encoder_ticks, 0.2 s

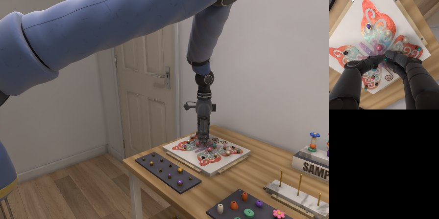R joints -56 131 33 97 -57 17 115, 769 -506 55, 0 0 -100, 95 30 0, 4, tips 0 -13 175, 15 11 177, -15 16 178. Torso joints 630. Camera -160 -796 512, 84 43 -32, 45 -89 -4
1407,3541,2421,3152,1398,2245,3354,4,0,-13,175,15,11,177,-15,16,178,630

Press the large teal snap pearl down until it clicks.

1444,3509,2417,3215,1376,2224,3373,9,0,-17,175,15,14,177,-15,17,177,631
